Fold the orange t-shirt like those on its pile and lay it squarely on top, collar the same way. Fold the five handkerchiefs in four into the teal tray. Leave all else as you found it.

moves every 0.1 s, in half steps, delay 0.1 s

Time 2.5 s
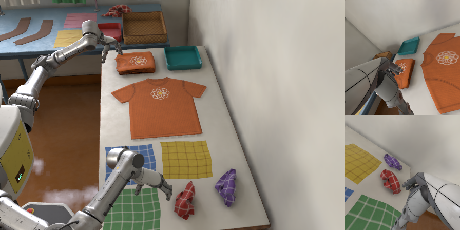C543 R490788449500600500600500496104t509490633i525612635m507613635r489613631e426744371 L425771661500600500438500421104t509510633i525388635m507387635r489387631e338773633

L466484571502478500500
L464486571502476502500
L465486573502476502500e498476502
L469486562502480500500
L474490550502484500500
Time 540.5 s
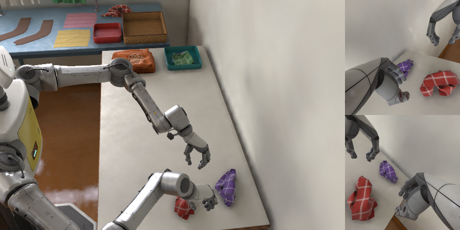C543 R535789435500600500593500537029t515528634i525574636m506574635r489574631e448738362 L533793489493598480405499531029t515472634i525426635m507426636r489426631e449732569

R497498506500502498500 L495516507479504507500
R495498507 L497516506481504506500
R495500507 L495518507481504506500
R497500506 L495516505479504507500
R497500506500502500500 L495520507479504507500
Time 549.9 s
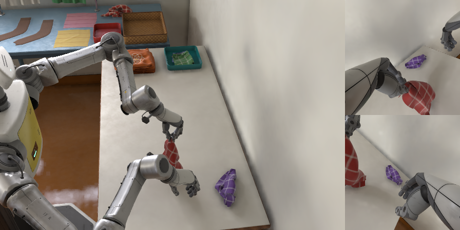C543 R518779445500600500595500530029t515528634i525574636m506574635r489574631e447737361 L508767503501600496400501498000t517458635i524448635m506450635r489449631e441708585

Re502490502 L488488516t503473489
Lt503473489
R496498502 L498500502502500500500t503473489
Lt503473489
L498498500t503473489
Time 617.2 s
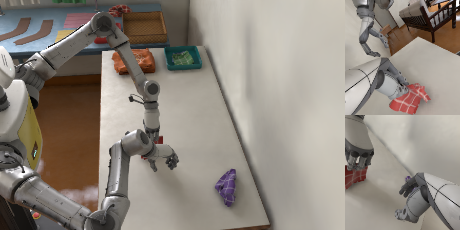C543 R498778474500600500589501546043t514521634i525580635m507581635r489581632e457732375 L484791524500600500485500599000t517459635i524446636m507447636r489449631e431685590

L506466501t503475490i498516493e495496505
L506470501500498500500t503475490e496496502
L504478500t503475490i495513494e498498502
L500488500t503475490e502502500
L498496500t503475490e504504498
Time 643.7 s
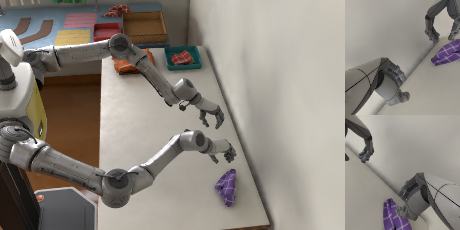C543 R562787489520598507592479533030t515527634i525574636m507573636r489574632e461742418 L557790542520598495405521523030t515473634i525427635m507427635r489426631e447714590

B499450500
B499455500
B500460500
B500465500
B500471501
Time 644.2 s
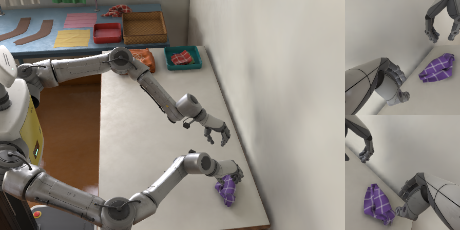C543 R565787461520598507592479533030t515527634i525574636m507573636r489574632e465742388 L560789514520598495405521523030t515473634i525427635m507427635r489426631e451714560

B500477501
B500483500
B500489500
B500495500
hold
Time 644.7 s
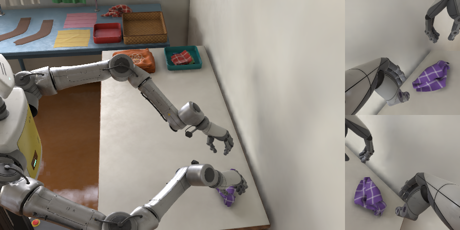C543 R567787452520598507592479534030t515527634i525574636m507573636r489574632e466742380 L562790505520598495405521523030t515473634i525427635m507427635r489426631e452714552

hold
hold
hold
R494498501 L499504490499502494500
R490500503 L504512483497506490500
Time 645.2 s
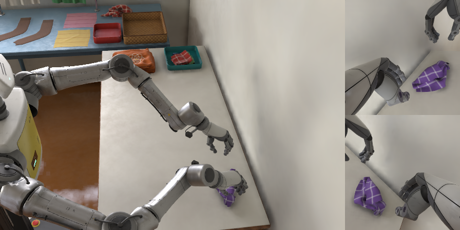C543 R567787451520598507592479534030t515527634i525574636m507573636r489574632e466742380 L562790505521598495405521523030t515473634i525427635m507427635r489426631e453716552

R486500504500502500500 L509522477494510487500
R482500504500502502500 L511528472494512481500
R480502504498502502500 L509532473491512479500
R480502504498502502500 L509534475491512479500
R481502506 L511536478491512479500
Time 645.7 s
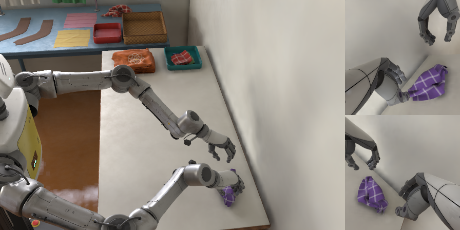C543 R563788452519598507592480532030t515527634i525574636m507573636r489574632e466743378 L565796498532594489411534530030t515473634i525427635m507427635r489426631e452732553

R482502504500502502500 L510538483492510481500
R482502502 L509542489494506485500
R482502502498502502500 L509544491497504490500
R482502504 L509544491
R482500504500502502500 L509540489
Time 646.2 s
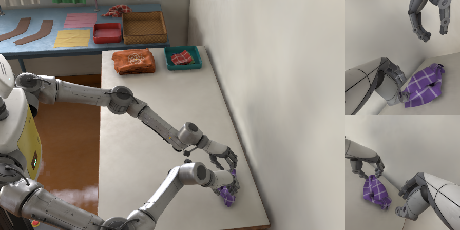C543 R559789453517598506593482531030t515527634i525574636m507573636r489574632e465744377 L570807493544588481419547535030t515473634i525427635m507427635r489426631e448756546

R484500504 L511530491
R488500503 L513508490
L507492493
R496498500 L498490498
hold
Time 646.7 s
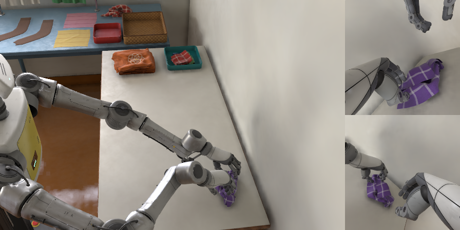C543 R556790454517598506594482530030t515527634i525574636m507573636r489574632e464745376 L574813490544588481420548535030t515473634i525427635m507427635r489426631e449760528

hold
hold
hold
L492498501t500497500i500502500m500503500r500504500
Lt501496500i500503500m500505500r500505500
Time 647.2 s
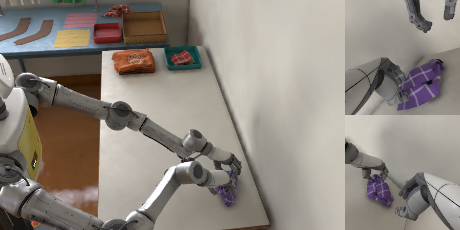C543 R556790454517598506594482530030t515527634i525574636m507573636r489574632e464745376 L574813491544588481420548535030t515473634i525427635m507427635r489426631e449760528

L492496499i500503500r500505500
Lt501496500i500503500m500505500r500505500
L490496499i500503500m500505500r500505500
Lt500497500i500503500m500505500r500505500
Lt500497500i500504500m500505500r500506500
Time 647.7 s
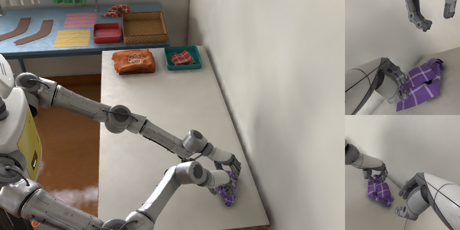C543 R556790454517598506594482530030t515527634i525574636m507573636r489574632e464745376 L575813490544588481420548535018t516467634i525431635m506435635r489434632e449760523

Lt501497500m500505500r500506500
L490494501t501497500i500504500m500505500r500506500
Lt501497500i500504500m500505500r500506500
Lt501497500i500504500m500505500r500506500
Lt501497500i500504500m500505500r500506500
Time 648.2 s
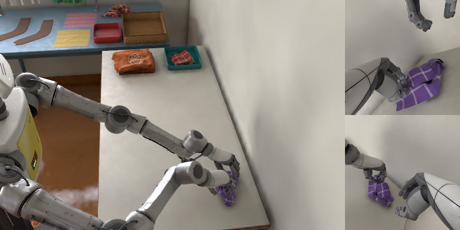C543 R556790454517598506594482530030t515527634i525574636m507573636r489574632e464745376 L575813490544588481420548535007t516463634i525437635m507442635r489443632e449760522

Lt501497501i500504501m500505500
Lt501497501i500504501m500505500
Lt501496500i500505500
Lt501494500i500507499
Lt501494500i500507499
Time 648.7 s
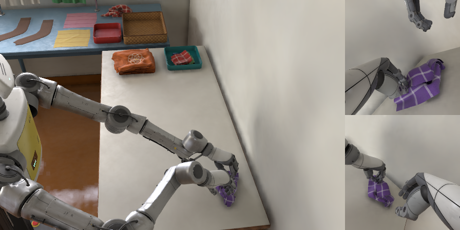C543 R556790454517598506594482530030t515527634i525574636m507573636r489574632e464745376 L575813490544588481420548535000t517458635i525443636m507448636r489448632e449760522

Lt501493499
Lt501493499i499504499
Lt501491497i498505498m500502498
Lt502486495i497509497m500504498
Lt503477491i496514495m499506497
Lt503473488i495516493m499507496
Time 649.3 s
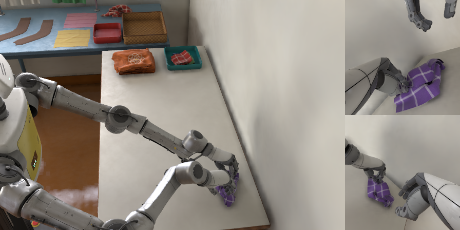C543 R556790454517598506594482530030t515527634i525574636m507573636r489574632e464745376 L575813490544588481420548535000t517457635i526444636m507449636r489448632e449760522

Lt503474489m499507496
L486496502t503474489
L484490502t503474490i499518493
L484478504t503475490e502494550
L483472508t503475490e502492546
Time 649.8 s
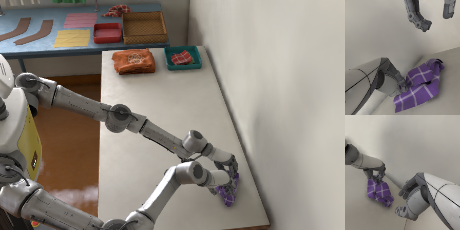C543 R556790454517598506594482530030t515527634i525574636m507573636r489574632e464745376 L574812490544588481420548535000t518454635i523442637m507450635r489448632e449759529

L483476506t502478490e501488540
L484478504t502478490
L484480504t502478490
L486480504t500502500i499501499m500496500r500497500
L488484503
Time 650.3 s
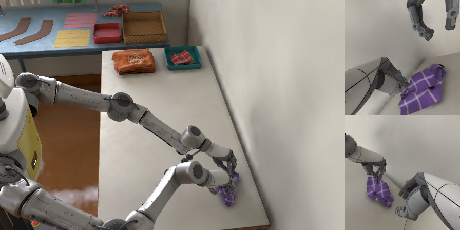C543 R556790454517598506594482530030t515527634i525574636m507573636r489574632e464745376 L572807491545588481420548535000t518452634i526445636m507449635r489448632e449756540

Lt500501500
Lt501487496i498509497m500502499
Lt501488496i498508497m500502499
Lt500497499i499504499m500499500
L494496501t500499500i499503499
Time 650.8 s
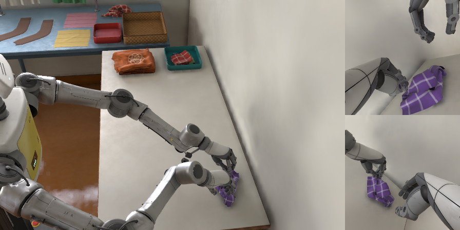C543 R556790454517598506594482530030t515527634i525574636m507573636r489574632e464745376 L571805491544588481420548535000t518452634i525443636m507446635r489445632e449755543

Lt500500499i500503499
Lt500499499
Lm500501500
Lt501496499i499503499
R500498502t500499500i500502500m500502500r500502500 L492494503t501497499i499502499m500499500r500499500
R504500503498502502500t499495500i500505500m500506500r500505500 L485484510500498504500t499504500i500496500m500493501r500493500
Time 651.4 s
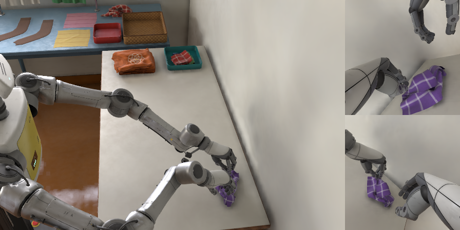C543 R556790454517598506594482530030t515527634i525574636m507573636r489574632e464745376 L571805491544588481420548535000t518454634i526444636m506446635r489445632e449754543

R509502507t499492500i500508500m500509500r500509500 L478472517503494508500t498513500i501486501m500489500r500491499
R513506510499500504500t498490500i500510500m500510500r500510500 L468462522503492512500t497517500i500487499m500485501r500487500
R518508512499500504500t498490500i500510500m500510500r500510500 L463460527504492514500i499488499m500488500r500490500
R517508510499502504500m500506500 L461460531504490516500t499507500i499495499m500492500r500491500
R517510508499502504500 L459462531506490517500e505394524
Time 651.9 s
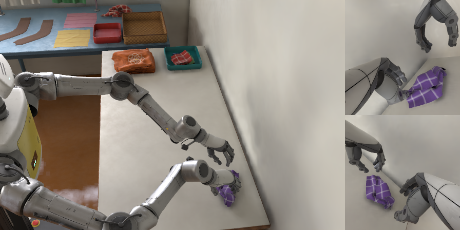C543 R560792456513599504595486529055t513516634i525586636m507587636r489587632e466744381 L564797497538591486414541531024t515470634i525429635m506430635r489431631e450741555

R515510508499502504500 L459462531506492517500
R513510508499502504500 L460464533506490515500
R513512506497502504500 L460468535506490515500
R511514507 L460472535504492514500
R511514507498502502500 L460474535503492512500
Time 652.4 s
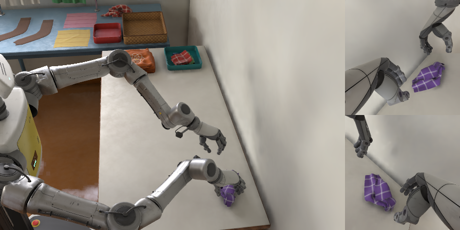C543 R565796458508600502596492528059t512514634i525588636m507588636r489589632e468744390 L554788506527596493407528524027t515471634i525428635m506428635r489427631e449717563

R509514507499502504500 L460474535503490510500
R507512505499502504500 L458476537501490510500
R504514503499502504500 L458476537501492510500
R504516503499500504500 L458476539503492510500e482452514
R502516504498500502500 L458480539503490510500e481454512
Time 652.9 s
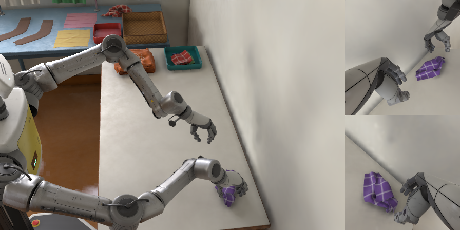C543 R567800459503600501596497527059t512514634i525588636m507588636r489589632e470745397 L543782517519598496403519516027t515471634i525428635m506428635r489427631e443704572

R502516502498500502500 L458480539501490510500e480460515
R502518500 L459482541501492510500e478466517
R500518502498500502500 L457484544501492508500e478470519
R500518500 L461486541501492508500
R498514500 L468490534501492508500
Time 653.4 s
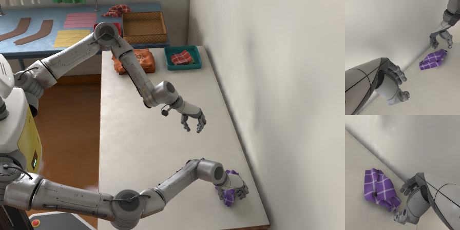C543 R569806460500600500596500527059t512514634i525588636m507588636r489589632e470746403 L531778528512599499401512507027t515471634i525428635m506428635r489427631e435693579

R496512500500500500500 L478494521
R498504498 L489496507
L496498500502500502500
hold
hold
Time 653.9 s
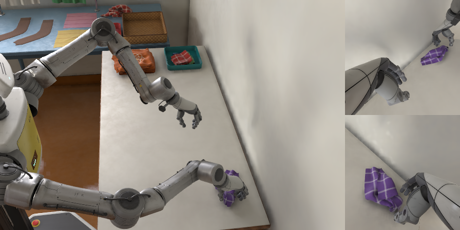C543 R569808460500600499596500527059t512514634i525588636m507588636r489589632e470747405 L528777532509600500400509504027t515471634i525428635m506428635r489427631e432690582

hold
hold
R496498497 L498498498
L500498496
R496496497
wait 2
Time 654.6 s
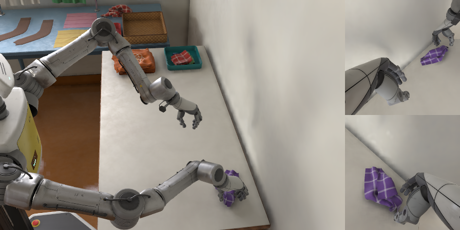C543 R569808460500600499596500527059t512514634i525588636m507588636r489589632e470747404 L528777532509600500400509504027t515471634i525428635m506428635r489427631e432689581

R496504500
R496512500
R496518499
R496522499500500502500
R496524500
